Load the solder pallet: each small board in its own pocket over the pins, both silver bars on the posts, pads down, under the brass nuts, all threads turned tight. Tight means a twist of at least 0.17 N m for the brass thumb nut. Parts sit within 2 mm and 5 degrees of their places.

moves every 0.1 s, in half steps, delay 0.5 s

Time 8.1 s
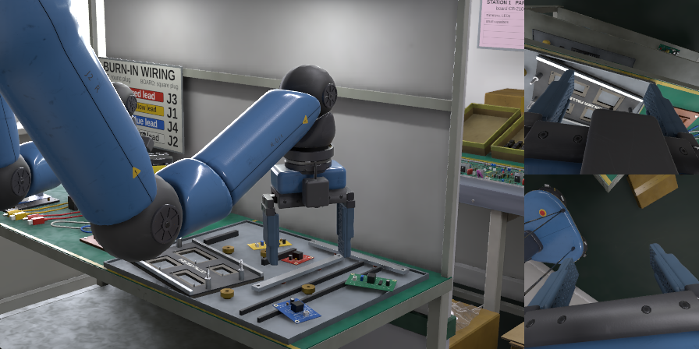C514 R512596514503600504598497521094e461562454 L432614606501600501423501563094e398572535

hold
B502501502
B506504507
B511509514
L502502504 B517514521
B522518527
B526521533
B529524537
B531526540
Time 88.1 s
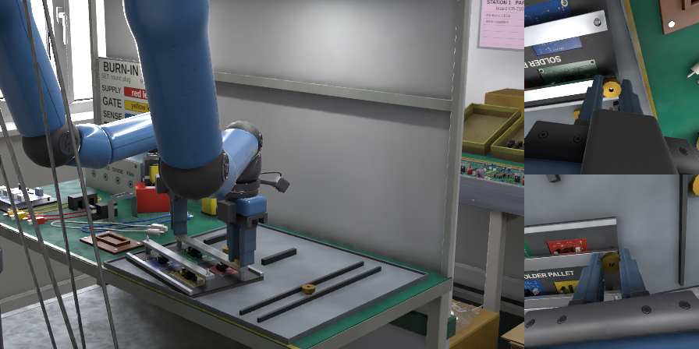C514 R488632607500600500546500411024e471566529 L454632654500600500498500600024e405569592

R500500500500616500500 L500502500500616500500
R500500500500616500500 L500502500500616500500
R500500500500614500500 L500502500500616500500
R500500500500614500500 L500502500500616500500
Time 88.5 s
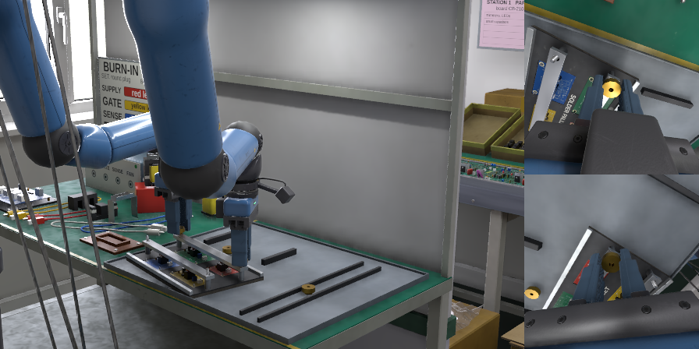C514 R488632607500600500460500408024e471566529 L454632654500600500576500565024e405569592

R500500500500616500500 L500502500500616500500
R500500500500616500500 L500502500500616500500
R500500500500616500500 L500502500500616500500
R500500500500616500500 L500502500500616500500
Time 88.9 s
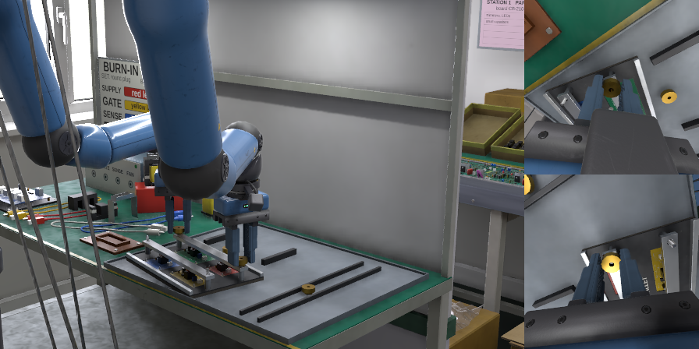C514 R488632607500600500404500473024e471566529 L454632654500600500598500482024e405569592

R500500500500616500500 L500502500500616500500
R500500500500616500500 L500502500500616500500
R500500500500616500500 L500502500500616500500
R500500500500616500500 L500502500500616500500
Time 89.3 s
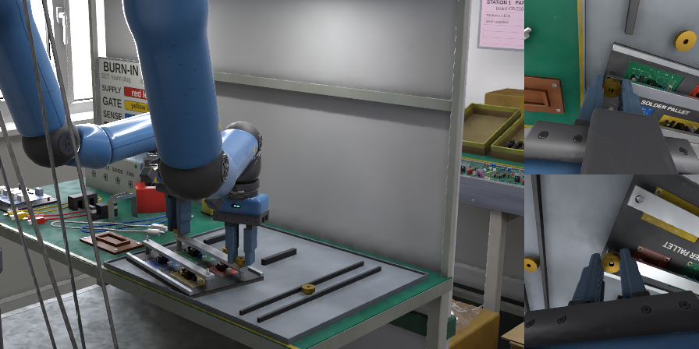C514 R488632607500600500418500557024e471566528 L454632654500600500548500412024e405569592

R500500500500616500500 L500502500500616500500
R500500500500616500500 L500502500500616500500
R500500500500616500500 L500502500500616500500
R500500500500616500500 L500502500500616500500
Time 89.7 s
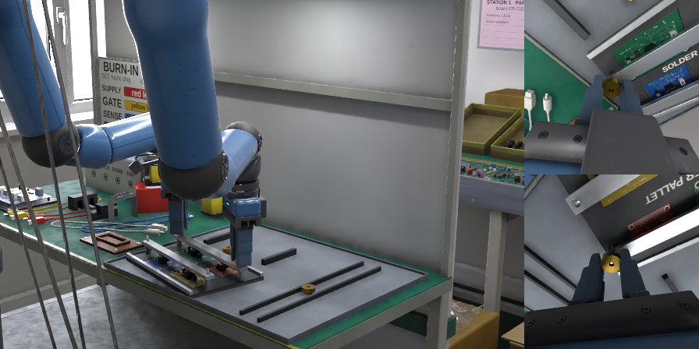C514 R488632607500600500493500600024e471566529 L454632654500600500462500407024e405569592

R500500500500608500510 L500502500500606500510
R500500500500566500500 L500502500500566500500
R500500500500522500500 L500502500500524500500
R500500500500504500500
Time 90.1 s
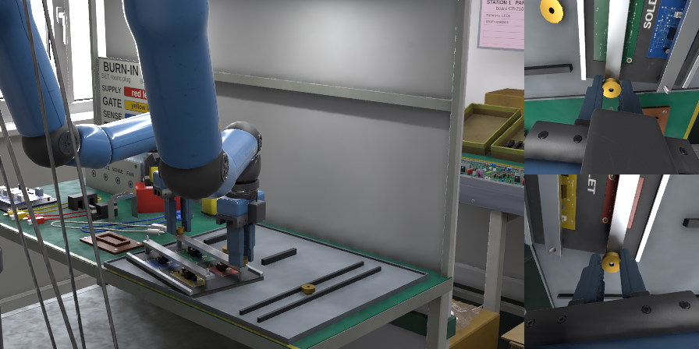C514 R488632607500600500573500568024e471566529 L454632655500600500404500471024e405569592

L500500500
hold
R499500499500492500500 L499498499500492500500
R499500499500450500500 L499498499500450500500
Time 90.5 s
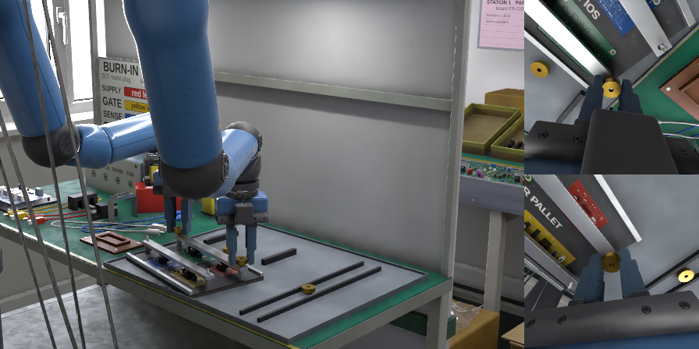C514 R488632607500600500599500513031e471566529 L454632654500600500406500533027e405569592

R500498500500406500500 L500500500500406500500
R500498500500388500500 L500500500500388500500
R500500500500386500500 L500500500500384500500
R500500500500384500500 L500500500500384500500
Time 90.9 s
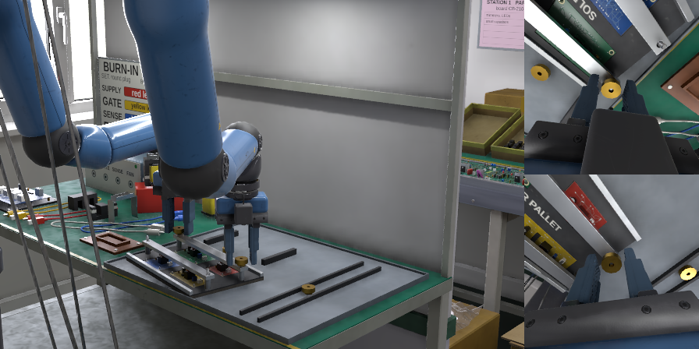C514 R487632607500600500599500514034e471566529 L454632654500600500405500531034e405569592

R500500500500384500500 L500498500500384500500
R500500500500384500500 L500498500500384500500
R500500500500384500500 L501500499500384500500
R500498500500384500500 L501500499500384500500
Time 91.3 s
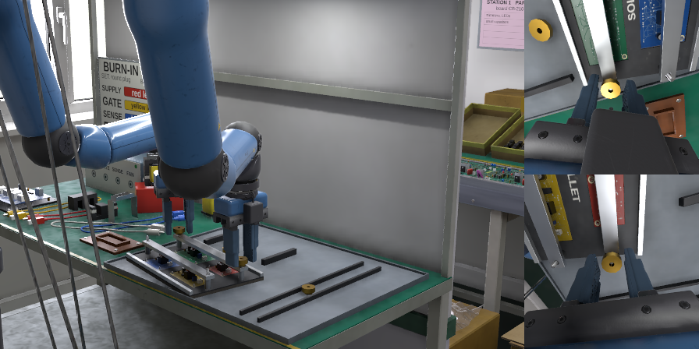C514 R487632607500600500560500580034e471566529 L454632654500600500411500454034e405569592

R501498499500384500500 L500500500500384500500
R501500499499384501500 L500500500500384500500
R499500499500384500500 L500498500500384500500
R499500501500384500500 L500498500500384500500
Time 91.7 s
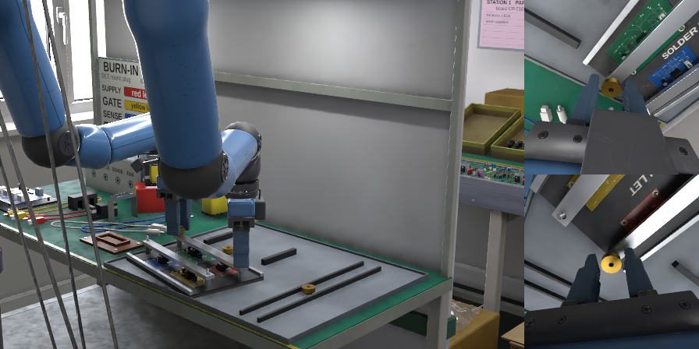C514 R487632607500600500475500597034e471566529 L454632654500600500479500402034e405569592

R500500500500384500500 L500500500500386500500
R500498500500386500500 L500500500499386499500
R499500499500384500500 L500500500499384499500
R500500500500384500500 L499500499500384500500
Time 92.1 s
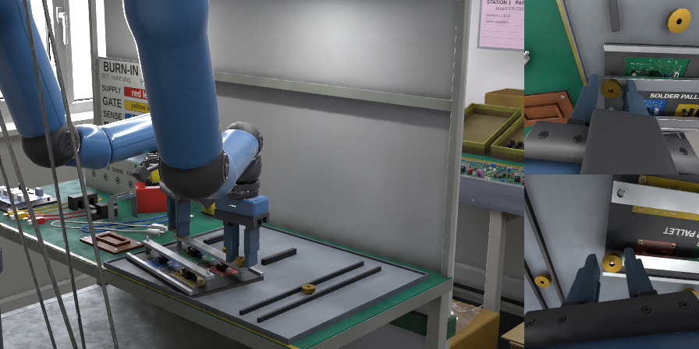C514 R488632607500600500409500542034e471566528 L454632654500600500563500422034e405569592

R500500500500384500500 L499498499500384500500
R500498500501384499500 L500498500500384500500
R500498500501384499500 L500500500500384500500
R499500499500384500500 L500500500500384500500
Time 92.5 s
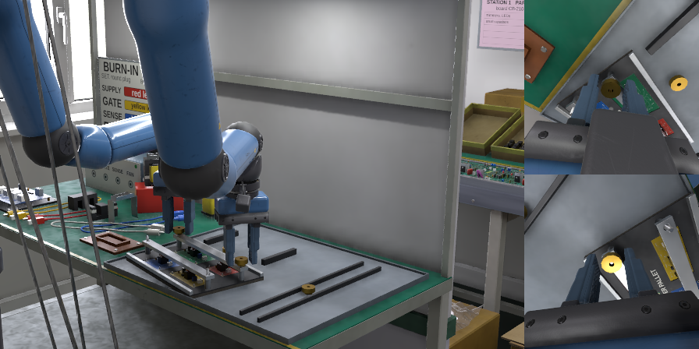C514 R487632607500600500410500457034e471566529 L454632654500600500600500499034e405569592

R500500500500384500500 L500500500500384500500
R500500500500384500500 L500500500500384500500
R500500500500384500500 L500500500500384500500
R500498500500384500500 L500498500500384500500
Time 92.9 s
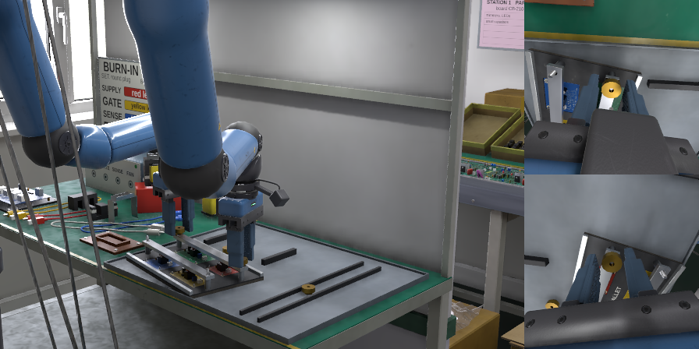C514 R488632607500600500477500403034e471566529 L454632654500600500564500577034e405569592

R500498500500392500485 L500498500500392500485
R500500500500434500500 L499500499500434500500
R499500499500478500500 L499500499500478500500
L500500500500496500500
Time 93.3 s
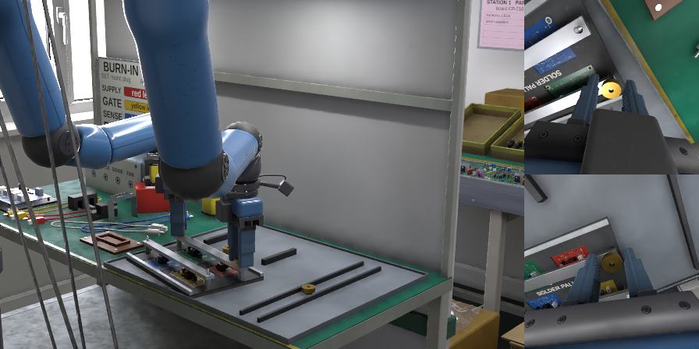C514 R487632607500600500561500421034e471566529 L454632654500600500481500598034e405569592

hold
hold
R499500499500500500494 L500498500500500500494
hold
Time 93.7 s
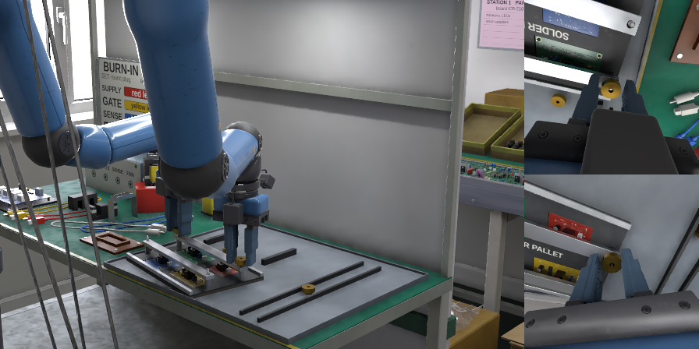C514 R488632607500600500592500461024e471566529 L454632654500600500435500576024e405569592

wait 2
R499500499500544500500 L500498500500546500500
R499500499500590500500 L500498500500590500500
R499500499500604500500 L500498500500602500500
R499500499500606500500 L501498499500604500500
R499500499500606500500 L501498499500604500500
R499500499500606500500 L501498499500604500500
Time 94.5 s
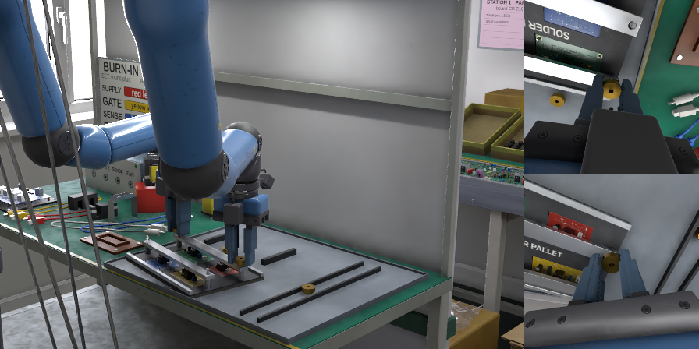C514 R488632607500600500586500449024e471566529 L454632654500600500446500584024e405569592

R499500499500606500500 L501498499500604500500
R499500499500606500500 L501498499500604500500
R499500501500606500500 L501500499500606500500
R499500501500606500500 L500500497500606500500
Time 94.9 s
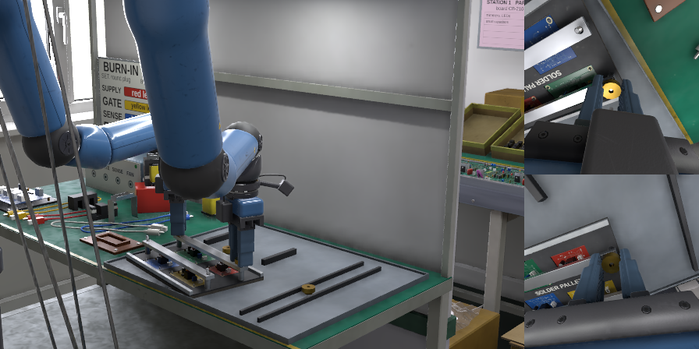C514 R488632607500600500524500403024e471566529 L454632655500600500521500598024e405569592

R499500501500606500500 L500500497500604500500
R499500501500606500500 L500500497500604500500
R500500500500606500500 L500500497500604500500
R500500500501606499500 L500500497500604500500
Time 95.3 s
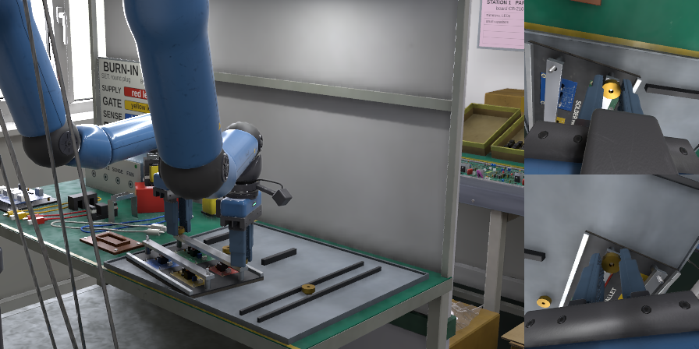C514 R488632607500600500448500415024e471566529 L454632655500600500585500553024e405569592

R500500500501604499500 L500500497500604500500
R500500500500604500500 L500500497500606500500
R500500500500604500500 L499500499500604500500
R500500500500604500500 L499500499500604500500
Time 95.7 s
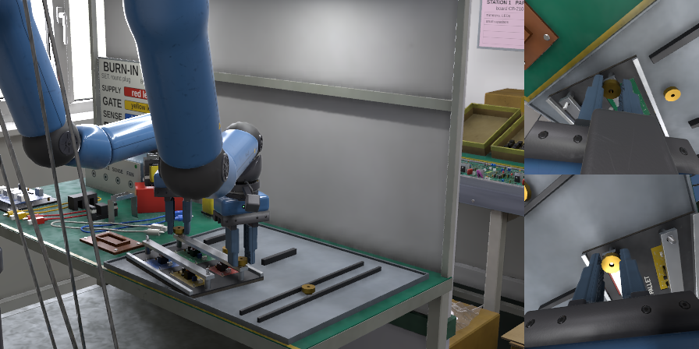C514 R488632606500600500402500479024e471566529 L454632655500600500597500476024e405569592

R500500500500604500500 L499500499500604500500
R500500500500606500500 L499500499500604500500
R500500500500606500500 L499500499500604500500
R500500500500604500500 L499500499500606500500
